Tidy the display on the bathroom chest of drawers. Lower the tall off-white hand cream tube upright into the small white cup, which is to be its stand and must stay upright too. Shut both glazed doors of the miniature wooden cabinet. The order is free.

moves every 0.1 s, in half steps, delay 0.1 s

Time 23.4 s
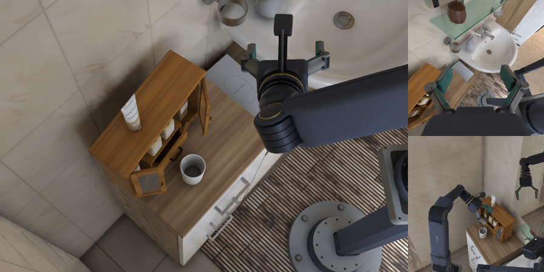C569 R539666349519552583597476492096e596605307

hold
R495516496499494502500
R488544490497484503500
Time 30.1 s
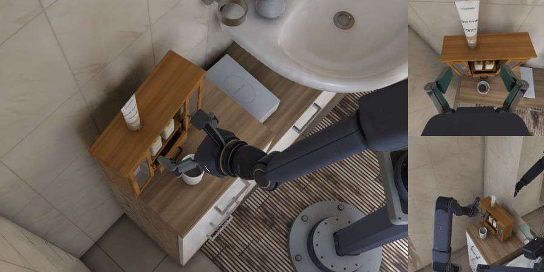C569 R495708325432558545555500583096e574615303

R467448509
R472468516502500501500
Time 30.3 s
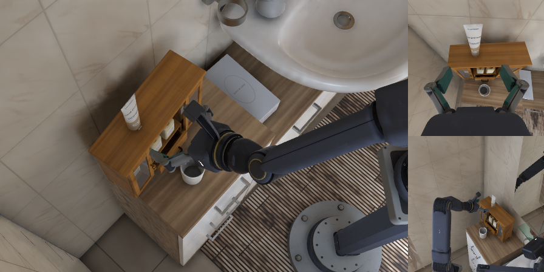C569 R491701326432558545555500583096e578612303

R484484510
R495494503
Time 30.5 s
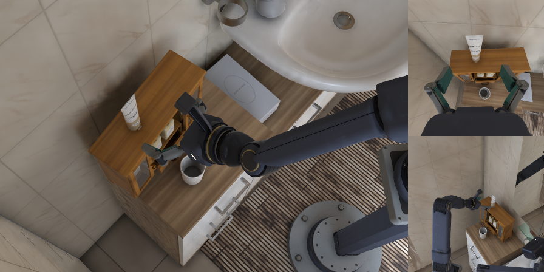C569 R489698328432558545555500583096e579612303

hold
hold
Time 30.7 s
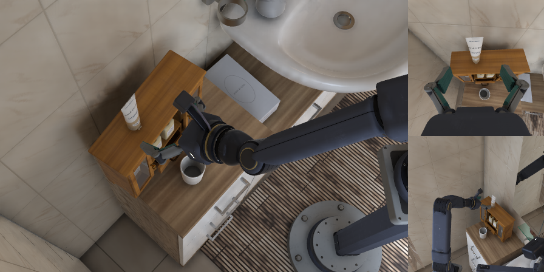C569 R488698328432558545555500583096e579612303

R475502515
R451504532500498500460
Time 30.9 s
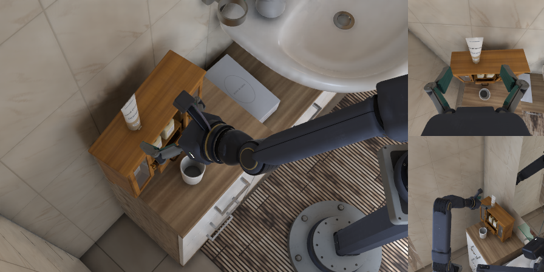C569 R488698328432557545555500583096e579612303

R443506539498498499460
R444504537500498500460
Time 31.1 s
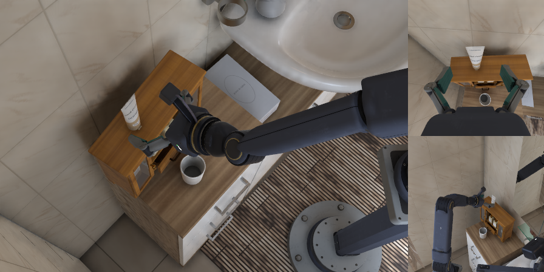C569 R481699332432558545555500584096e575614304

R454504527
R469502519
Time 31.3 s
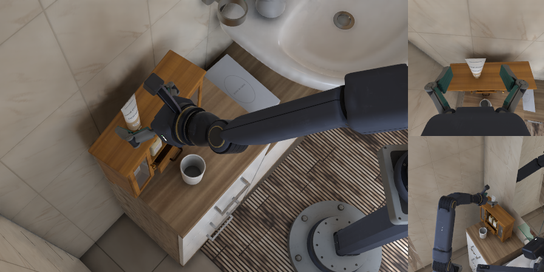C569 R475699336432558544554500584093e571616305

R484500510500500500460
R495500503500500500460
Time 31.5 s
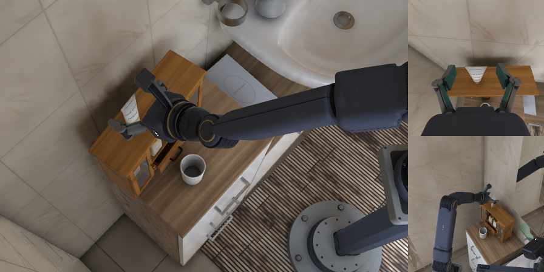C569 R473699338431558544554500584078e569618306

R499500502499500502461
R500500500
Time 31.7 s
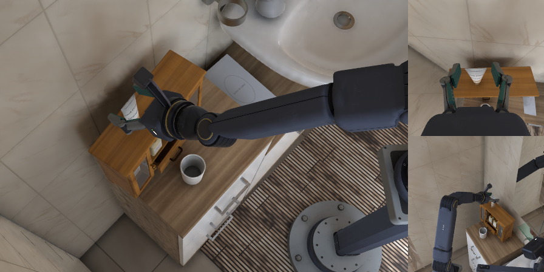C569 R472699338431558544554500584060e568618306

R500500500500500500500
hold
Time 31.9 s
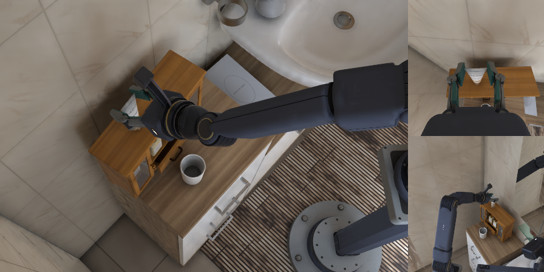C569 R472699338431558544554501584042e568618306

hold
R510480498500502500500
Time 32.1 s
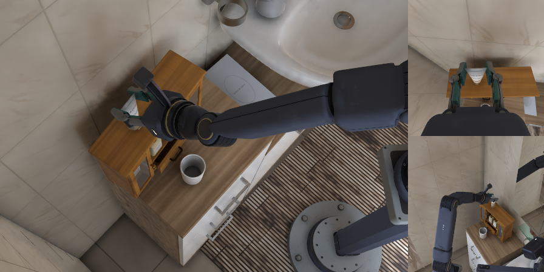C569 R472699338431558544554500584039e568618306

R523460493500504500495
R548464485500506500500
